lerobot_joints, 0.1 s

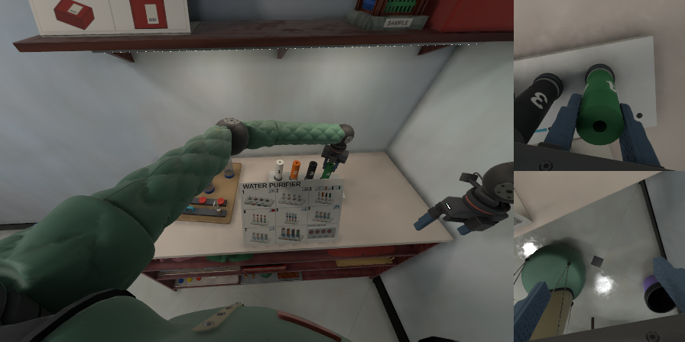R joints 101 99 -112 138 -100 84 -140, 438 -500 316, 0 0 -100, 0 -100 0, 110. L joints 76 -6 -98 58 81 -77 46, 823 -288 141, 0 0 -100, -35 -94 0, 38. Torso joints 862. Base. Head 7 47. Camera 141 0 820, 67 9 -74, 12 -99 -1
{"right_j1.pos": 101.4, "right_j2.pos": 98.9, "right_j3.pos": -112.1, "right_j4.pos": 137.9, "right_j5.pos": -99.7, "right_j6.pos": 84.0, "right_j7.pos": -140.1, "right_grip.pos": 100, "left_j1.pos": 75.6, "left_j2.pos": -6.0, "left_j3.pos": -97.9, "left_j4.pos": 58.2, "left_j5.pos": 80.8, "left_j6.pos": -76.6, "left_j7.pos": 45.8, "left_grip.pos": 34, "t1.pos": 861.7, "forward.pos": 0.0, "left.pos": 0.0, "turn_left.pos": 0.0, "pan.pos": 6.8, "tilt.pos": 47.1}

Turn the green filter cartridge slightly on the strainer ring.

{"right_j1.pos": 101.4, "right_j2.pos": 98.9, "right_j3.pos": -112.1, "right_j4.pos": 137.9, "right_j5.pos": -99.7, "right_j6.pos": 84.0, "right_j7.pos": -140.1, "right_grip.pos": 100, "left_j1.pos": 75.6, "left_j2.pos": -6.1, "left_j3.pos": -97.9, "left_j4.pos": 58.2, "left_j5.pos": 80.8, "left_j6.pos": -76.7, "left_j7.pos": 45.8, "left_grip.pos": 50, "t1.pos": 861.6, "forward.pos": 0.0, "left.pos": 0.0, "turn_left.pos": 0.0, "pan.pos": 6.8, "tilt.pos": 47.0}
